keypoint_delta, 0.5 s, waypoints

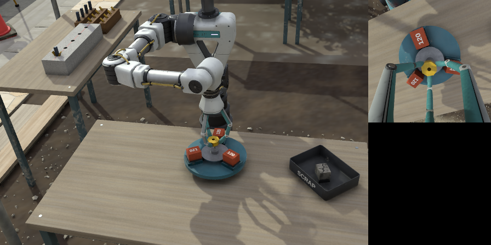R 17 1006 1253, 0 100 0, 42 0 -91, 34, tips 0 -24 199, 20 12 199, -19 12 199. Base. Camera 1125, -5 59 81, 100 9 0

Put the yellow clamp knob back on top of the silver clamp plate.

R500517502510500485498499512t500518495i477485491m523484490 B500500500
